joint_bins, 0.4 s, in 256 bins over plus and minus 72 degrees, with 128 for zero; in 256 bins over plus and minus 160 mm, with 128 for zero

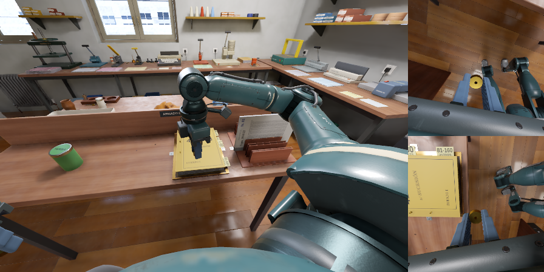R joints 86 55 -72 122 96 -104 -9, 373 -210 200, -1 -1 -100, -97 24 1, 21. L joints 116 55 -108 123 -76 86 43, 373 210 197, 0 1 -100, -37 -93 -1, 22. Torso joints 438. Base. Head -35 38. Camera 100 -48 510, 65 -45 -62, -57 -82 0

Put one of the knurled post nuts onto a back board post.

128 128 128 128 128 128 128 1 128 128 128 128 128 128 128 0 128 208 153 105 128 128
